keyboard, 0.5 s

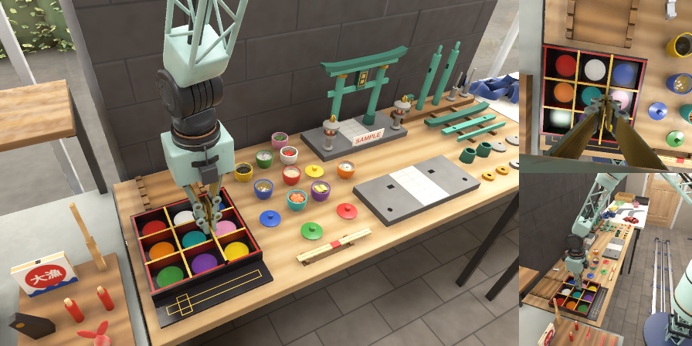R -112 614 530, 0 100 0, 90 0 44, 4. Base. Camera 1468, 1 66 75, 100 -1 0

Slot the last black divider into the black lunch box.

> d1 f1 w2 e1 x4
